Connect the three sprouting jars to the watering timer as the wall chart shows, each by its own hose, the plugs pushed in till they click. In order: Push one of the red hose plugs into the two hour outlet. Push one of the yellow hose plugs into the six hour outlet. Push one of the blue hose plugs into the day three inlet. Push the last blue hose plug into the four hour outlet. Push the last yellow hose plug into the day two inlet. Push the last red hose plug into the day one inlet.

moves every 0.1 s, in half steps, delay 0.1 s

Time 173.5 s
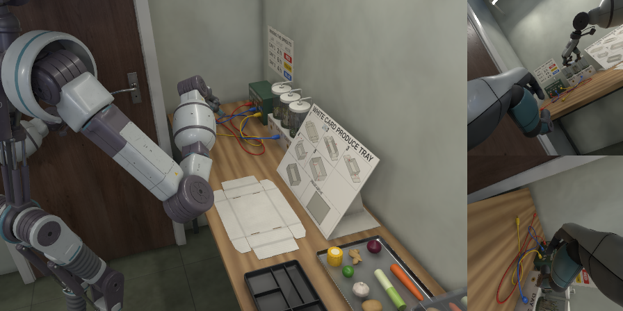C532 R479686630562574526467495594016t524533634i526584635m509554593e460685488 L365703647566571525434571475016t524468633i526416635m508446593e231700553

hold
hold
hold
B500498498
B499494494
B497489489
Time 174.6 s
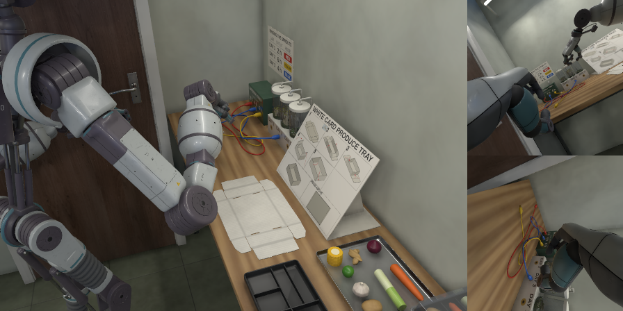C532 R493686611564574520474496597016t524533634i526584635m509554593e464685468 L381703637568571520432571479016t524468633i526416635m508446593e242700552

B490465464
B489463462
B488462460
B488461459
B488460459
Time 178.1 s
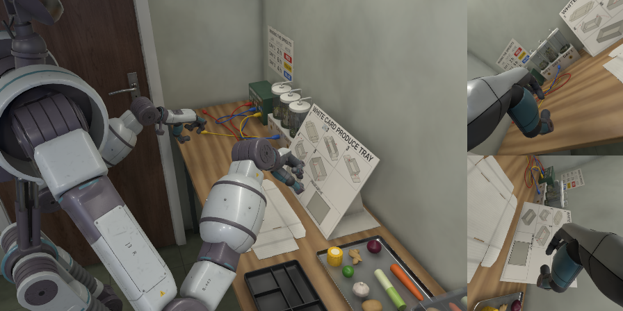C532 R544686501567574495512496599016t524533634i526584635m509554593e464685382 L451704622511593535419528449016t524468633i526416635m508446593e335713548

L512516611510454534500e593480583
L511522612507456534500e596476578
L512522614508456533500e603472565
L513524612508456533500e605466558
L512530611508456533500e602460558
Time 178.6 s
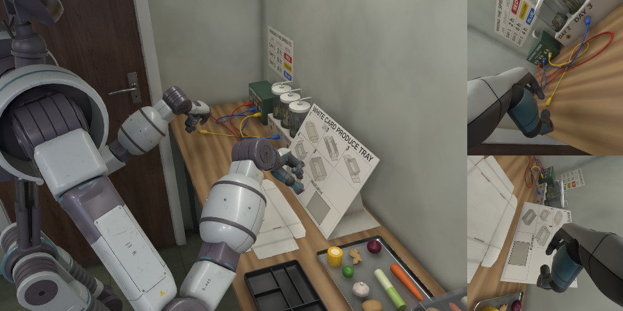C532 R544685501567574495512496599016t524533634i526584635m509554593e465685382 L451709651469588536439511421016t524468633i526416635m508446593e360707566

L512534608508458533500e599452558
L511542595507464529500e585452552
L509548578505472523500
L505548555504480516500
L503542538504488510500
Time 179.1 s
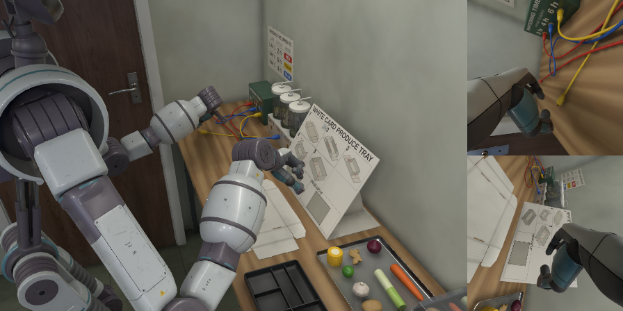C532 R544686501567574495512496599016t524533634i526584635m509554593e464685382 L452718674439576524466502406016t524468633i526416635m508446593e381696577

L501534518
L500524506501500501500
L500514500
hold
hold
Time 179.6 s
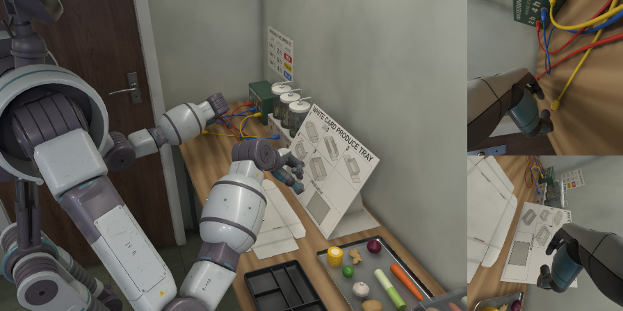C532 R544686501567574495512496599016t524533634i526584635m509554593e464685382 L452725677436573522470502405016t524468633i526416635m508446593e383695578

hold
L499508501
L497520500
L497534500500502500500
L497540500
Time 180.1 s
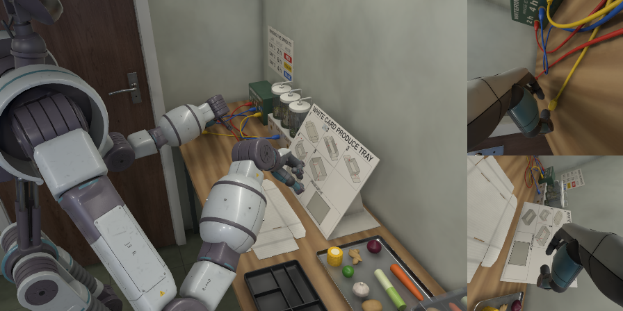C532 R544686501567574495512496599016t524533634i526584635m509554593e464685382 L452728677436573523469502405016t524468633i526416635m508446593e382695577

L497534500
L500522500
L503510500
hold
L500504500
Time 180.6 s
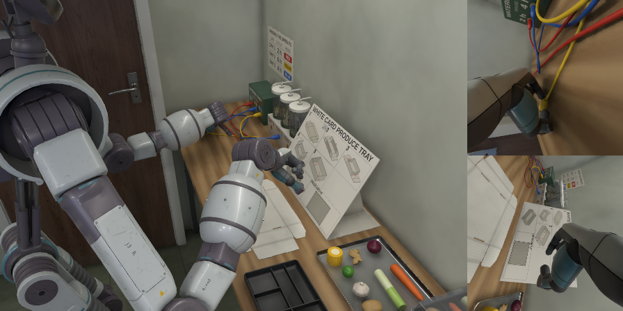C532 R544686501567574495512496599016t524533634i526584635m509554593e464685382 L451733677436573523469503405016t523467633i526416635m508446593e382696577

Lt501500500
Lt501498500i500502500
L500506500t501495500i500505500e494498508
Le491496514
Li501505500
Li501505500
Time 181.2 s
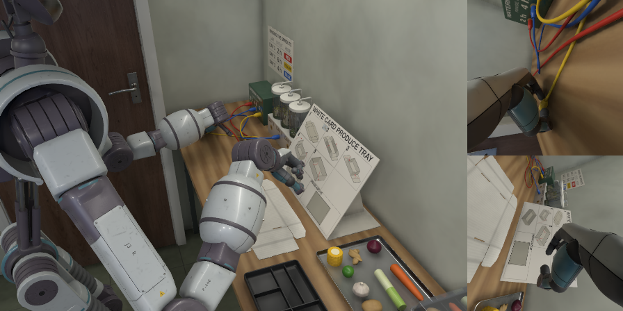C532 R544686501567574495512496599016t524533634i526584635m509554593e464685382 L451733677436573523469503405010t524463633i526420635m508446593e381695579

hold
Lt500498500i500505500
Lt500498500i500505500
Lt500498500
Lt500497500i500505500
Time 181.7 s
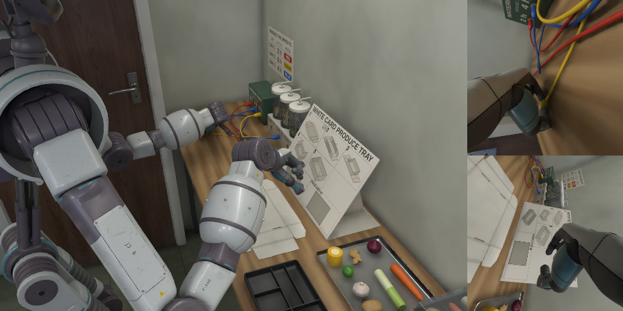C532 R544686501567574495512496599016t524533634i526584635m509554593e464685382 L452733677436573523469503405006t524461633i526424635m508446593e381695579

Lt501497498i501504498
Lt502488494i503512493m500500497
Lt503480489i504520488m500501496
Lt503479489i504521488
Lt503478489i503522488m500500496
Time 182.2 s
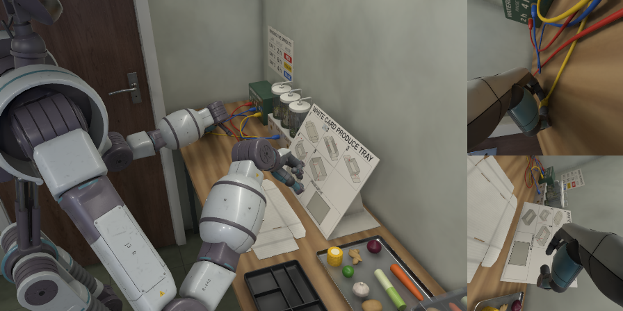C532 R544686501567574495512496599016t524533634i526584635m509554593e464685382 L451733677436573523469503405003t524459632i529425635m509446589e380695579

Lm500500496
Lm500500496
Lm500500496
hold
Lm500500496
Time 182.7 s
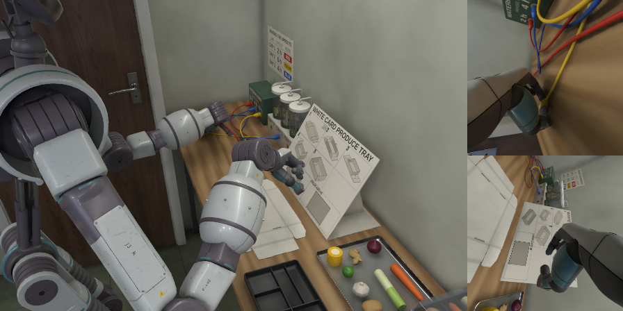C532 R544686501567574495512496599016t524533634i526584635m509554593e464685382 L451733677436573523469503405003t524459632i527425635m509446583e381695579

hold
L499502499m500499497
L499494499
L500480497
L503462497499504501500t504479489i504521487m500499499
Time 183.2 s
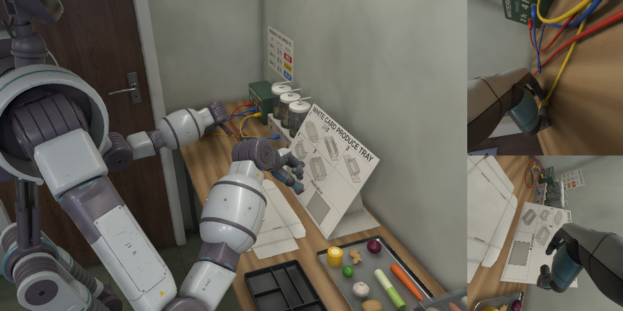C532 R544686501567574495512496599016t524533634i526584635m509554593e464685382 L451731677436573523469503405003t524459633i527426635m509445579e380695579

L509450495500510503500t503483492i503518490m500499498
L516446491500518506500t502487494i502514493m500499497
L530446486498530507500t502491496i501510495
L539446483498540510500i499510494m501500500
L546452479498550513500t503489495i502511494m500500501
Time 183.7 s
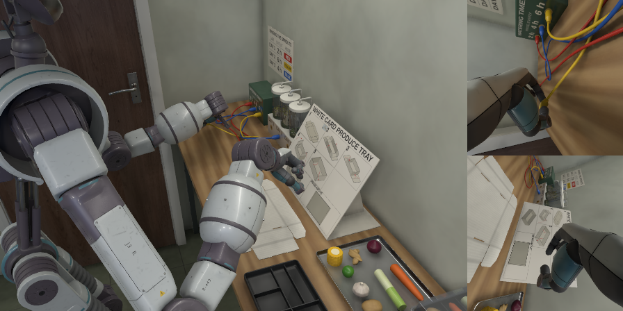C532 R544686501567574495512496599016t524533634i526584635m509554593e464685382 L457717675439570536450500413004t524460633i527426635m509444576e378695581

L552456477498556513500t502486494i502513493m500500502
L553460475495558513500t502484492i503515491e469496526
L553464475495558513500t502481491i503517490e469492531
L553472475495560513500t503479489i504519488e470488533
L553474478495560513500t503477488i503522487
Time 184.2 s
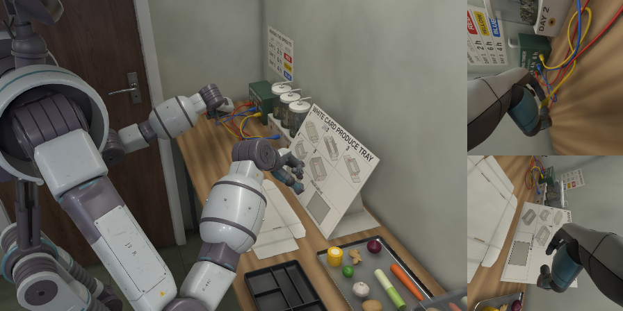C532 R544686501567574495512496599016t524533634i526584635m509554593e465685382 L472707670455565561415490449004t524460633i527426635m509444578e370694587

L552476480495560513500
L552480480495560513500
L550484481497560511500i505522486
L550488481497560511500
L550494481495560513500
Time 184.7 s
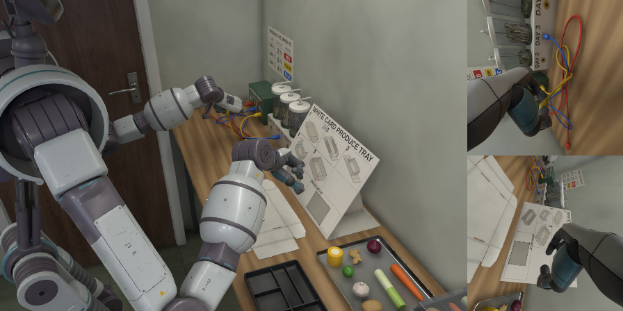C532 R544686501567574495512496599016t524533634i526584635m509554593e465685382 L486702666485563576402478498004t524459633i527426636m509444578e365688597

L552496482494560514500
L553500484495560513500
L553504484494560511500
L552508485492560512500
L551510488494560514500
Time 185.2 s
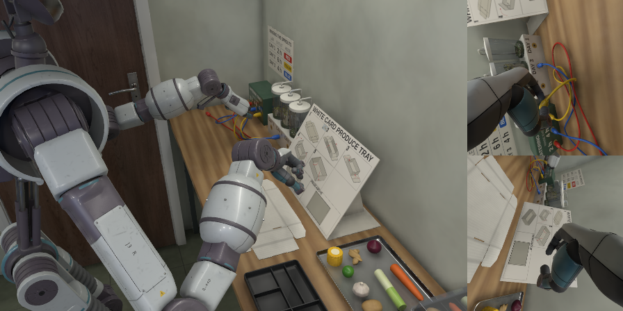C532 R544686501567574495512496599016t524533634i526584635m509554593e464685382 L501702661517565574418468547004t524459633i527426636m509444578e367677608

L551514488495560513500
L553520487495560513500e553462517
L554522488494558514500e566464507
L551524488494556514500
L544520492497548511500
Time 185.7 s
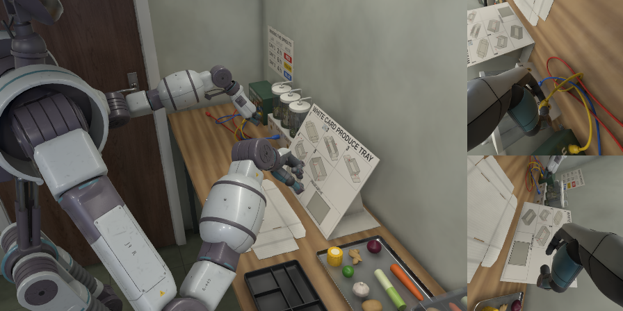C532 R544686501567574495512496599016t524533634i526584635m509554593e465685382 L516707657543571556456462582004t524459633i527426636m509444578e380667612

L537516493497538508500
L524510494498526507500
L514506495498516504500
L506502497500508503500
L501502499t503478488i504520487
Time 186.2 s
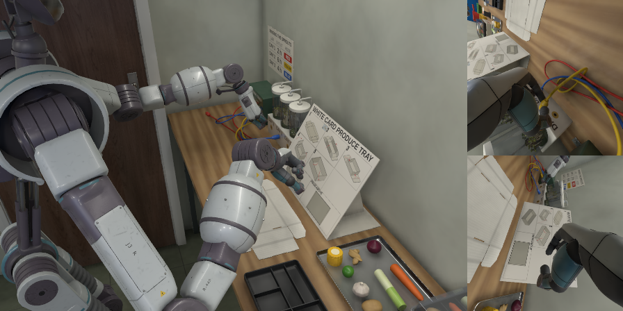C532 R544686501567574495512496599016t524533634i526584635m509554593e465685382 L522710655551574544477462590004t524459633i527426636m509444578e391661611

L500500500500500500500t503482491i504517490m500500499
Lt502486493i502513492m500499497
Lt502491496i498510494m500500498
Lm500501500
Lt504491496m500501502
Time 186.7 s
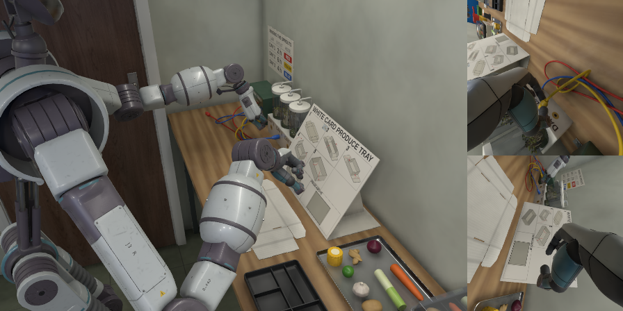C532 R544686501567574495512496599016t524533634i526584635m509554593e465685382 L522710655551574544477462590004t523459633i527426636m509444576e391661611

L500502503
L501510507
L502520511
L505538520
L507552529500498503500
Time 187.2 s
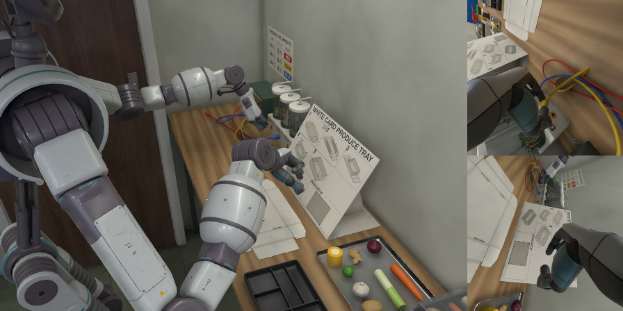C532 R544686501567574495512496599016t524533634i526584635m509554593e465685382 L522714658551574544477462590004t524460633i527426635m509444578e393661610

L509554530
L513544526t502487495i502512494
L511528517500498500500t503485493i503514492
L510510508t503482492i503516491
L506500503t503480490i504519489
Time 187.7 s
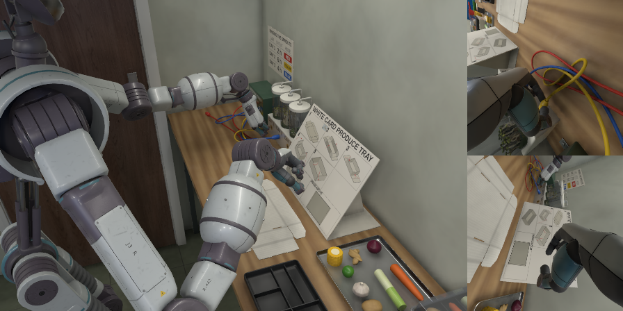C532 R544686501567574495512496599016t524533634i526584635m509554593e465685382 L525723663549575544477462590004t524460633i527426635m509444578e400659608

Lt503484492i503515491
Lt502488495i502512494m500499499
Lt502490496i502510495
hold
L504500499m500501501
L510500499501502499500
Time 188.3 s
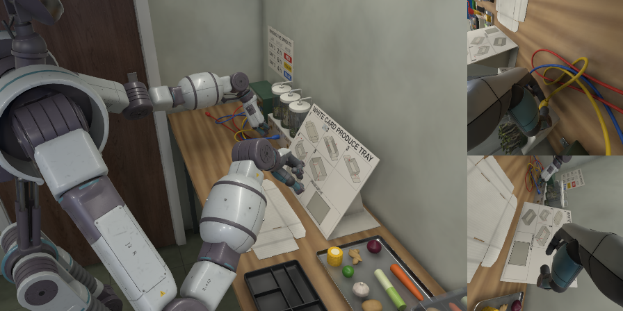C532 R544686501567574495512496599016t524533634i526584635m509554593e465685382 L525723663549575545476462589005t524460633i527426635m509443577e401658607

L514500501
L515500502
L513498502t502489495i502511494
Lt502486494i503513493
Lt502484493i503516492
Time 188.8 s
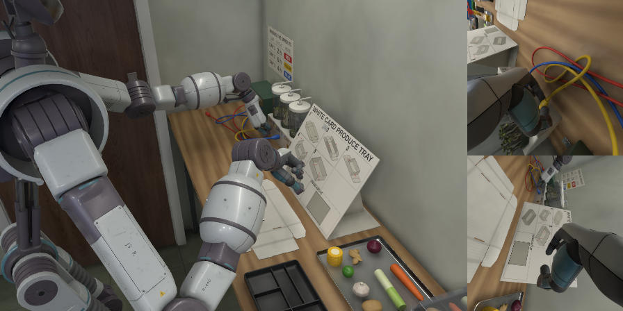C532 R544686501567574495512496599016t524533634i526584635m509554593e465685382 L527723663550574544477462590004t525460633i527426635m509444578e404657606

Lt502482491i503518490
Lt502480490i503520488
Lt502477488i503522486
L507500502i505522487
L513500502
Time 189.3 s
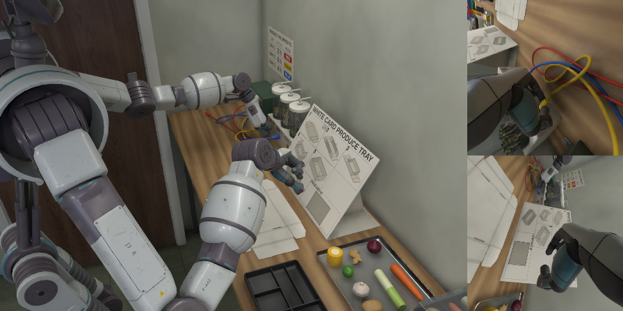C532 R544686501567574495512496599016t524533634i526584635m509554593e465685382 L527723663550574545477462590004t526460633i527426635m509444578e404657606

L518500502
L528498504
L530500503
L530498503
L524498502
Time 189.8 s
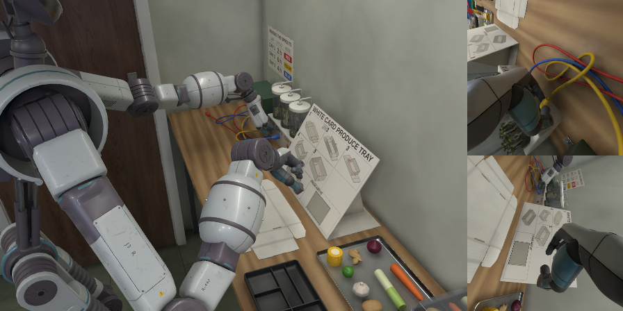C532 R543685501567574495512496599016t524533634i526584635m509554593e465685382 L530724663550574544477462590004t529459633i527426635m509444578e409654605

L518496502
hold
hold
L513496502
L507496502
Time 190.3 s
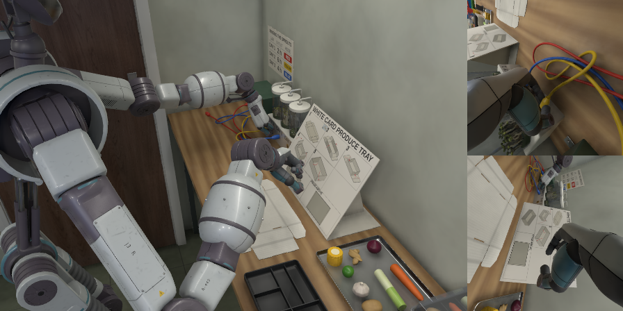C532 R544685501567574495512495599016t524533634i526584635m509554593e465685382 L530724663550574545477462589004t529459633i527426634m509444578e409654605

L507496502
L510494502
L517494504
L525494504
L530494503
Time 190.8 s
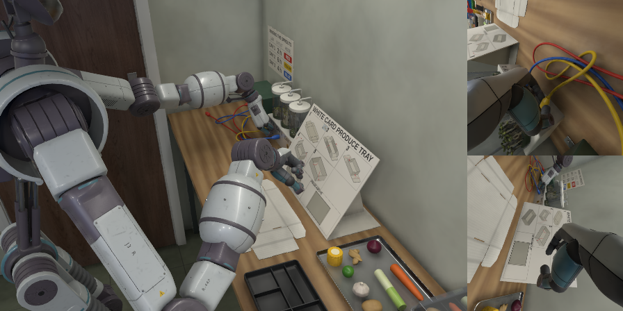C532 R543685501567574495512496599016t524533634i526584635m509554593e465685382 L530724663550575544477462590004t529459633i527426635m509444578e410653605

L532494503
hold
hold
hold
L518496502
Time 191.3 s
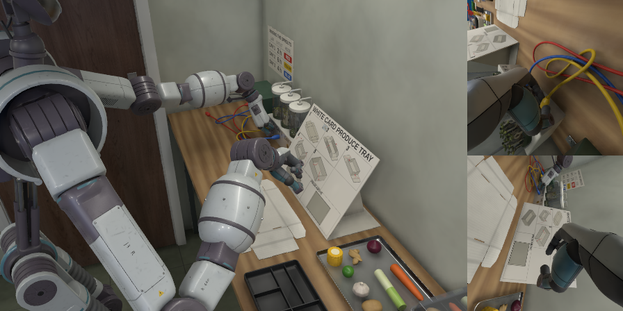C532 R543685501567574495512495599016t524533634i526584635m509554593e465685382 L531723664551574544479462590004t529459633i527426635m508445578e411652604

L510496502
L503498500
L499498499
L499498499
hold
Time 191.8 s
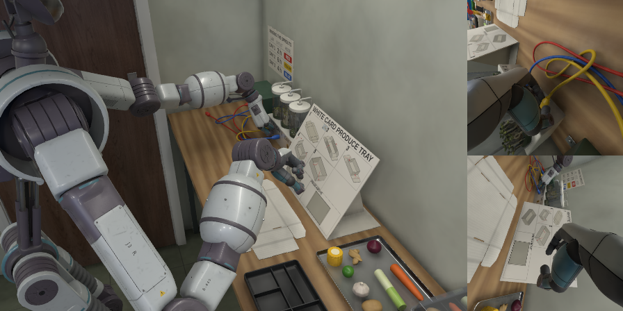C532 R544686501567574495512496599016t524533634i526584635m509554593e465685382 L531723664551574544478462590004t528459633i527426635m509444578e409654605

hold
L499498499
hold
hold
L500498500t500482491i504517491
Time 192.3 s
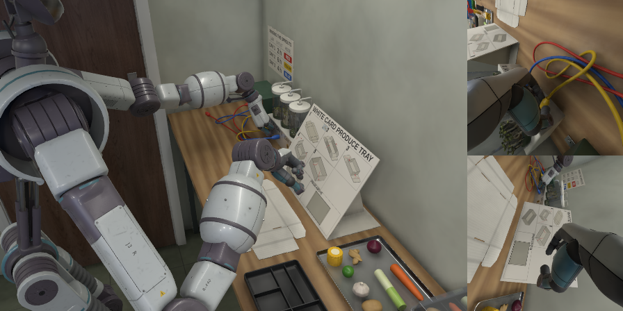C532 R544686501567574495512496599016t524533634i526584635m509554593e464685382 L531723664550574544477462590004t528459633i527426635m509444578e409654605

L503500500t500494497i501506497
L503500500t500501500i499500500
Li495499500
Lt500501500i499499500
Li499499500
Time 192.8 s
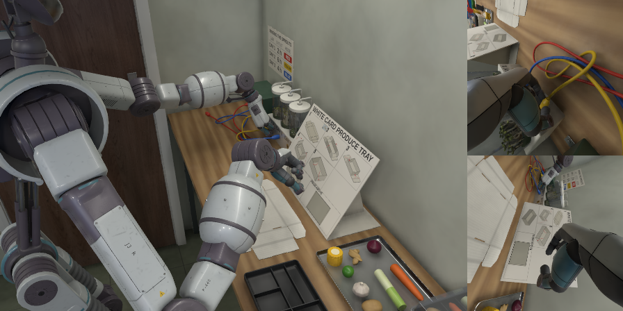C532 R544686501567574495512496599016t524533634i526584635m509554593e464685382 L531723664550574545477462590006t527461633i527425636m509444578e409654605

Lt501503500i499497499
Lt500507501i498492499m500502504
Lt498508501i498492499m500501506
Lt497503500i499495500m500501513
Lm500499512
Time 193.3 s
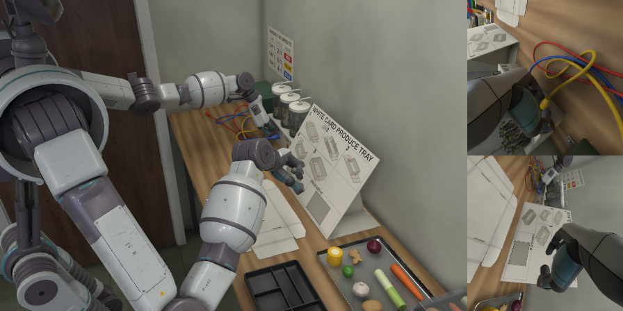C532 R544686501567574495512496599016t524533634i526584635m509554593e465685382 L531724664550574544477462590017t526469634i526417635m509446585e409654605

L500496500t498499499m500499509
L499488499t498499499m500498509
L493476498t498500499
L486464497t498500500
L474456502499494499500t499500500m499500500
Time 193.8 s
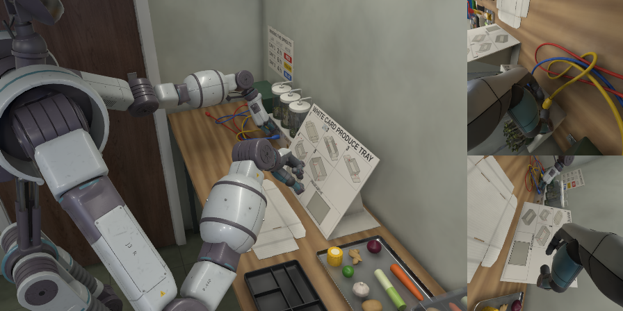C532 R544686501567574495512496599016t524533634i526584635m509554593e465685382 L530719663550574545477461589016t524467633i526417635m509445599e405655607

L464450508499488496500m500501496
L451452523499478493500t501500500m500501497
L443456536498468491500m500501497e415522532
L436468548498458489500m500500497
L432474559498450486500
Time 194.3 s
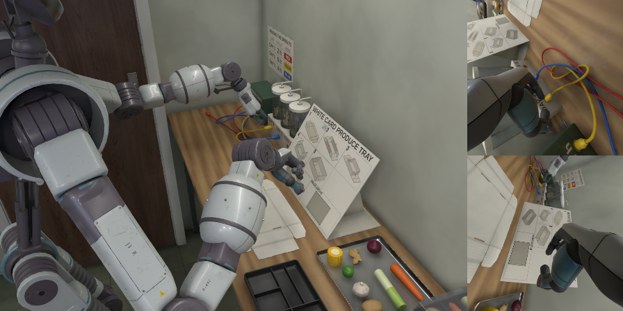C532 R544686501567574495512495599016t524533634i526584635m509554593e464685382 L517707670543572555455464582015t524467633i526417635m508446594e386661614

L428484566498446483500
L428486569498444483500
L426492567498444483500
L429496568498444483500
L428502569499444484500
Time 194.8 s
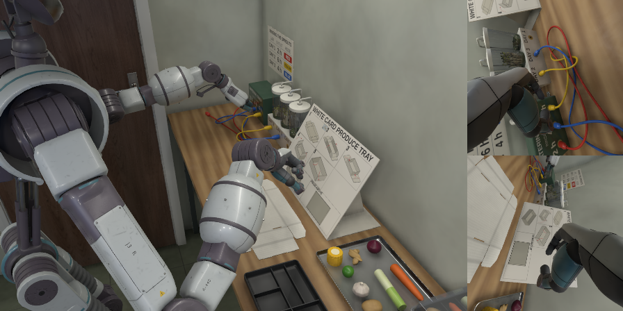C532 R544686501567574495512495599016t524533634i526584635m509554593e465685382 L497704688522569569417475551016t524467633i526417635m508445593e367668615

L429504570499442484500
L429510570499442484500
L429514570499444484500
L429520570499444484500
L427524572499442484500
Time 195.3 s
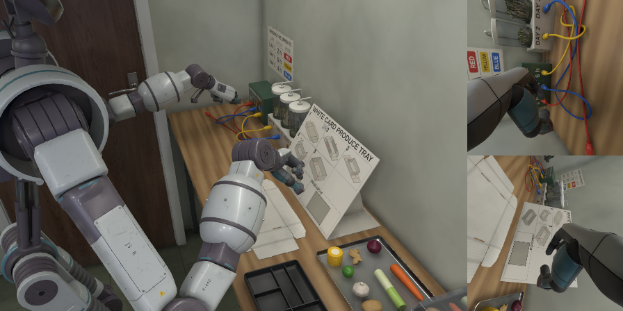C532 R544686501567574495512495599016t524533634i526584635m509554593e465685382 L477707706496569572401489505016t524467633i526417635m508445593e359675611

L429530570499442484500
L430534572499444487500
L439542564501450489500
L448548556501458489500
L462552538500468492500
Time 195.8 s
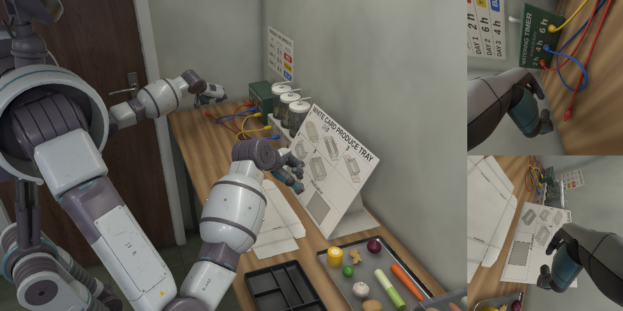C532 R544686501567574495512496599016t524533634i526584635m509554593e465685382 L459716722474573563408501461016t524467633i526417635m508445593e363680606

L475548526500478497500
L488540514
L496528504501496501500
L499518499
hold
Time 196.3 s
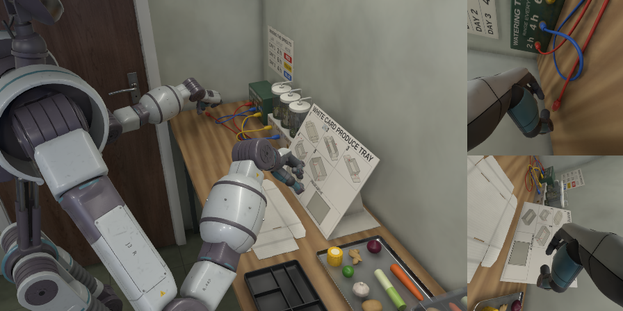C532 R544686501567574495512496599016t524533634i526584635m509554593e465685382 L455725726468573560413502451016t524467633i526417635m508445593e367681604

hold
L501508499
L499518499
L499532499
L497536500
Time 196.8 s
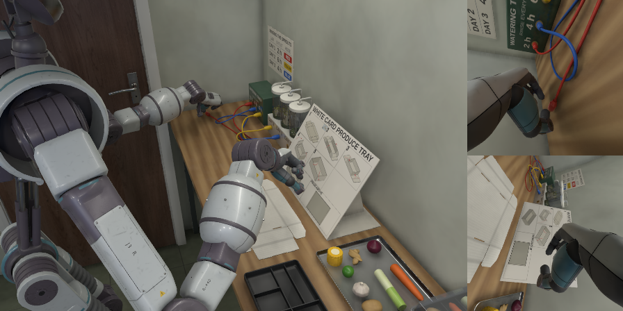C532 R544686501567574495512496599016t524533634i526584635m509554593e465685382 L455728726468573561413502451016t524467633i526417635m508445593e367682603

L499532499
L499520499
L500510500
hold
hold
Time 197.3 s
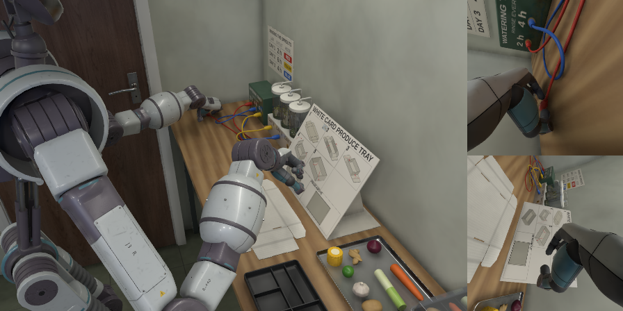C532 R544686501567574495512496599016t524533634i526584635m509554593e465685382 L455733725468573561413502451016t524467633i526417635m508445593e368682602

Lt500501501
Lt500499501i500501501
Lt500496501i500504501
L500506500i500505500
Lt501496500i501505500
L497506500500500500500i501506500
hold
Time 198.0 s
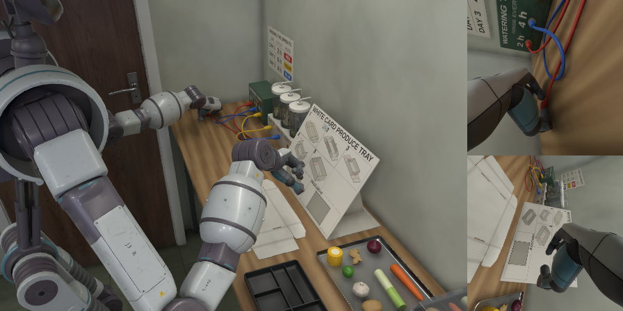C532 R544686501567574495512496599016t524533634i526584635m509554593e464685382 L455733725468573561413503451010t524463633i526420636m508445593e368682602

Lt500498500i501505500
Lt500498500i501506500
Lt500498500
Lt500501500i500501500
Lt501493496i502508495m500500498
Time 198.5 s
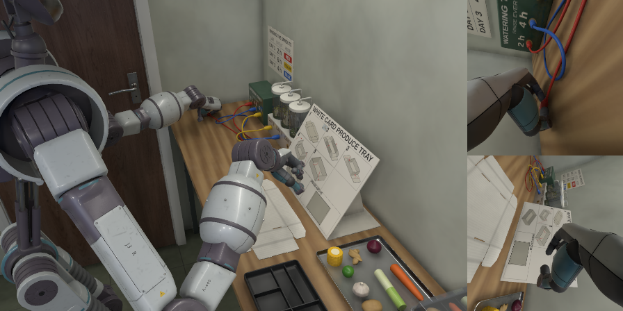C532 R544686501567574495512496599016t524533634i526584635m509554593e464685382 L455732725469573561413503451006t524461634i527425636m508445593e368682602

Lt502483491i503516490m500501496
Lt503477488i505522487
Lm500500496
Lt503477489i505522488m500500496
Lt503477488m500500496
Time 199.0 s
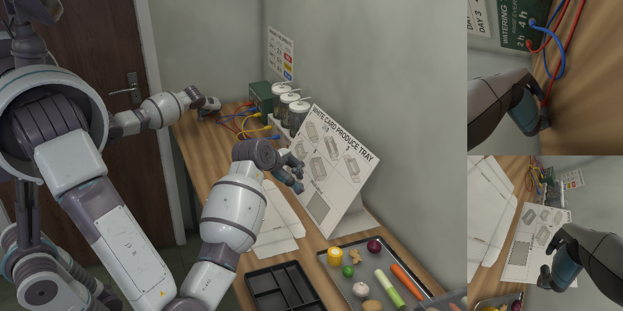C532 R544686501567574495512496599016t524533634i526584635m509554593e465685382 L455733725469573561413503451004t524460633i527426635m509446588e368682602

Lm500500496
Li505522487m500500496
L499506501
L499500501m500500496
L499492501
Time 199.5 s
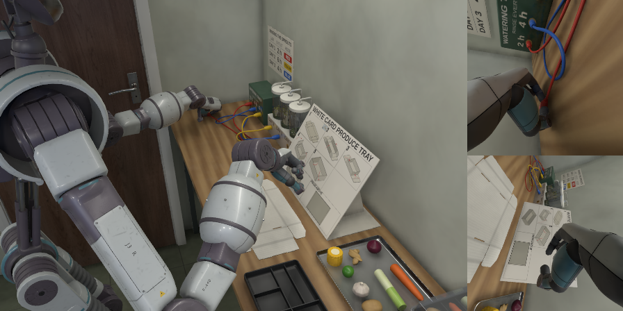C532 R544686501567574495512496599016t524533634i526584635m509554593e464685382 L455733725469573561413503451003t524460633i527426635m509446582e368682602

L500476500
L503460494500504500500t503480490i504519489m500498498
L511448482500510500500t503484492i503516491m500499498
L520444466499516501500t502488495i502512494m500499498
L533446448497524500500t502490496i502510495m500499499
